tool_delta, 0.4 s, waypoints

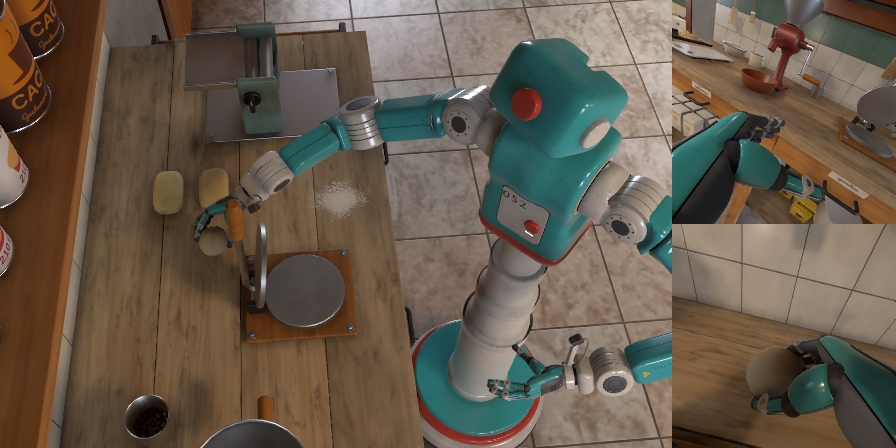R -241 1149 711, -22 73 -65, -98 -14 17, 48, tips 10 3 83, 13 62 84, 2 61 83, -8 59 80, -18 59 72. L 255 1147 463, -77 25 58, 60 -2 80, 63, tips 10 8 81, 14 -69 82, 3 -70 83, -8 -70 80, -19 -69 68. Camera 1221, -1 84 54, 100 2 0

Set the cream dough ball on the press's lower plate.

R500499499500500500484t500505500i500499500m500495500r500500500l500501499 L500499500500500500500
